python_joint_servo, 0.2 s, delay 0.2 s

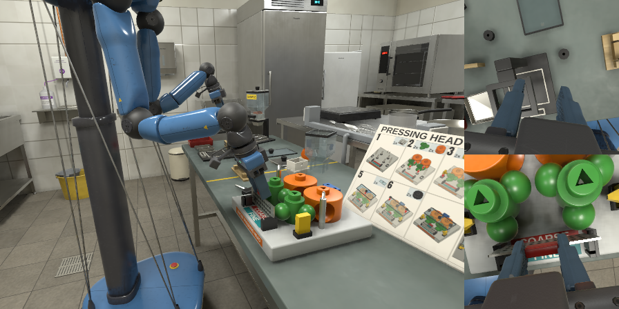R joints 29 1 101 15 -87 -44, 469 -366 902, 33 10 -94, 28 -96 -1, 39. L joints 22 -11 138 0 -107 -30, 374 335 1032, 32 13 -94, -11 -98 -17, 42. Torso joints 781. Base. Camera 371 -1056 1208, 3 96 -28, 100 -4 -3
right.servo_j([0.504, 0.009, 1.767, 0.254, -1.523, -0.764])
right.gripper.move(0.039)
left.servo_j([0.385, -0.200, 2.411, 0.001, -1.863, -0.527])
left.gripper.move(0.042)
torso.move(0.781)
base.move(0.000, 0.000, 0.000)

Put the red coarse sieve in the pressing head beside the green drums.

right.servo_j([0.503, 0.009, 1.731, 0.254, -1.487, -0.773])
right.gripper.move(0.031)
left.servo_j([0.383, -0.199, 2.410, 0.000, -1.863, -0.526])
